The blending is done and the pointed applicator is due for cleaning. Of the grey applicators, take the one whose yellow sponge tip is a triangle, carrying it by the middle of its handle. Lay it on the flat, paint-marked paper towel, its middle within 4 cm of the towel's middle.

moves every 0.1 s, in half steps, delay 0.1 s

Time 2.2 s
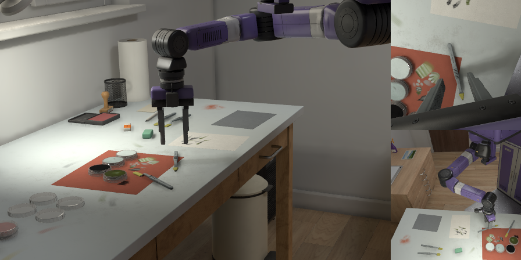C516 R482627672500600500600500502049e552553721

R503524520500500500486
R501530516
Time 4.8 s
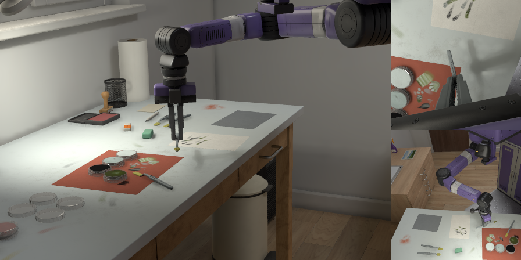C516 R484626679500600500600500503008e556553724

R531484561500486500500e551486526
R537484572500484500500e559484527
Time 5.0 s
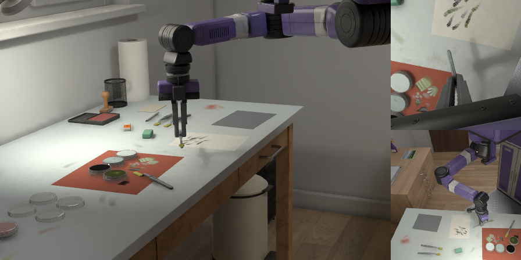C516 R487625685500600500600500507008e560552726

R540488580500484500500e565486527
R540494580500484500500
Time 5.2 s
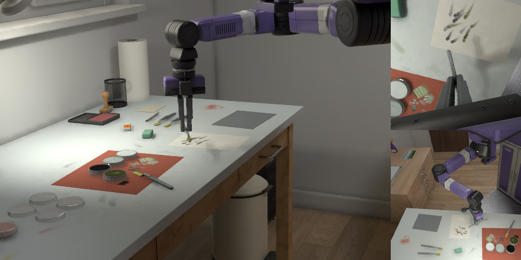C516 R491624693500600500599500513008e566551729

R540500578502482500500
R540508578502482500500
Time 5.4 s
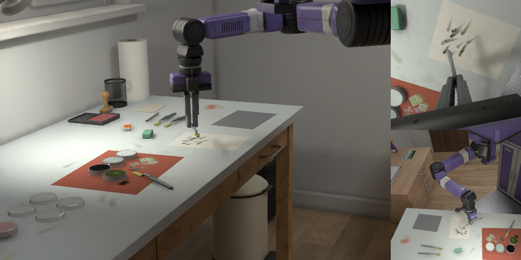C516 R495623702500600500598500520008e573550732

R538522574500484498500
R533532569500484498500e542512508
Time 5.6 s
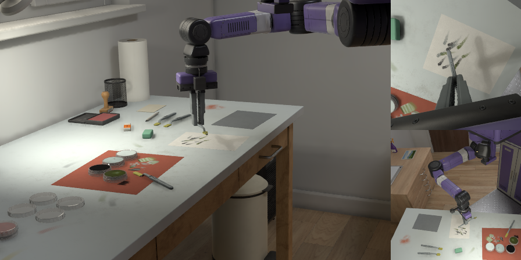C516 R498624709500600500597500525008e580550733

R527540553502482500500e532518504
R518544537502482502500e526518503
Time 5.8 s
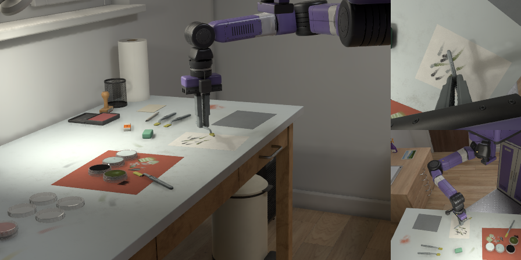C516 R503629718501600500595500532008e585552734

R511540520500486502500
R506528510500490500500
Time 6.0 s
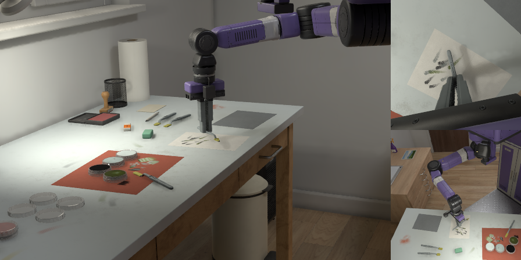C516 R504635722500600500592500539008e588554735

R502518504
R502510500
